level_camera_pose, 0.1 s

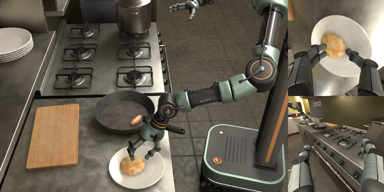R 199 820 1808, -68 13 -72, -74 -10 67, 126, tips 0 -75 146, 12 74 147, -12 74 147. L -28 932 828, -42 90 -14, 85 44 29, 47, tips 0 33 145, 12 -31 147, -12 -31 147. Camera 974, -1 62 79, 100 1 0
R550705702432513428426490567126t500500500i500500500m500500500 L493733457458590486585544529047t500500500i500500500m500500500

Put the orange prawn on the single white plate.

L493731457458590486585544529046t500499500i500501500m500501500
